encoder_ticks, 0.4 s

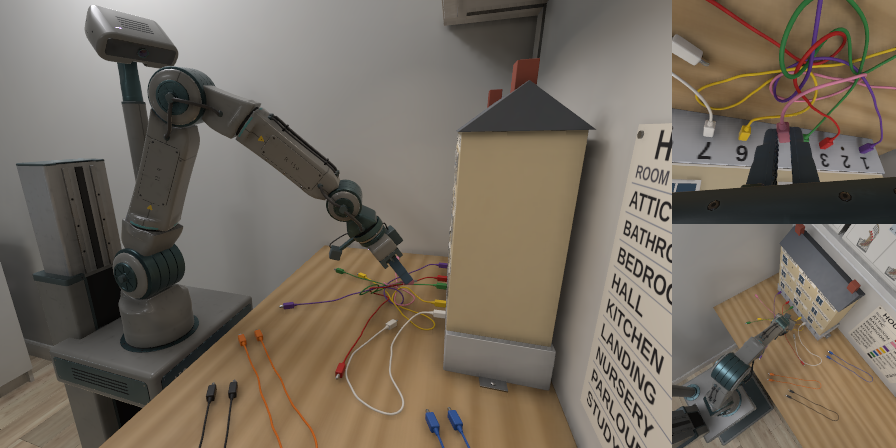R joints 4 18 22 114 6 13 -18, 599 178 956, 53 29 -80, -47 89 1, 11. Torso joints 435. Base. Camera 680 -521 1268, -31 91 -26, 95 32 -2
2093,2257,2302,3346,2116,2194,1846,11,435,0,0,2048

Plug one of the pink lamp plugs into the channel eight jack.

1837,2250,1936,3365,2001,2165,2168,0,435,0,0,2048
